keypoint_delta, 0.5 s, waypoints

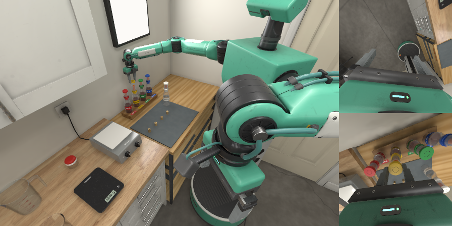R -305 646 1201, 0 100 0, 63 0 77, 40. L 100 343 172, 0 100 0, -30 0 95, 110. Base. Camera 932, -1 64 77, 100 1 0

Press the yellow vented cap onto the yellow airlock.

R502529500506500507493500492 L500500500 B500500500
